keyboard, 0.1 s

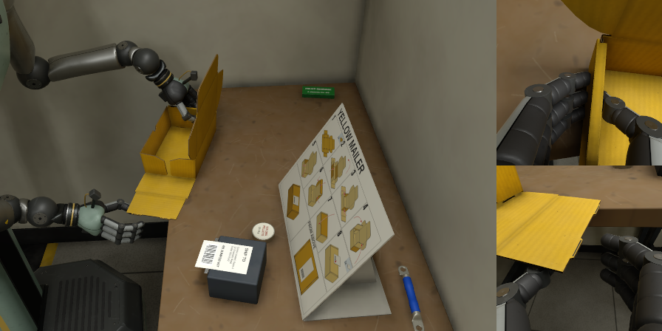R -315 962 885, 93 34 17, 18 -1 -98, 49, tips 0 -34 145, 23 32 147, 0 33 147, -23 32 147. L -170 898 1270, 61 79 -7, -15 3 -99, 3, tips 0 25 143, 23 5 144, 0 4 144, -23 4 143. Base. Camera 942, -1 66 75, 100 2 0

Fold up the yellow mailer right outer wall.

L> x3
